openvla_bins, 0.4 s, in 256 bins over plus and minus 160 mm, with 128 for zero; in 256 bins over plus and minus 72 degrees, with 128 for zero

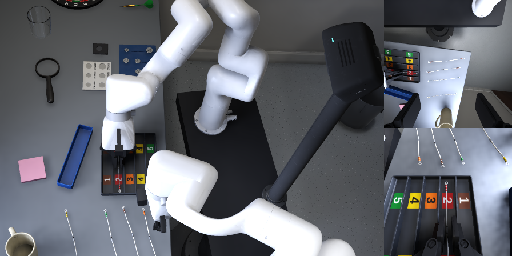R -236 101 1740, -6 90 42, -99 0 -15, 12. L -94 213 1422, -13 49 86, 19 86 -46, 89. Camera 1612, 13 -49 -86

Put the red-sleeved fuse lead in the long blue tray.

128 128 128 128 128 128 1 128 128 128 128 128 128 255
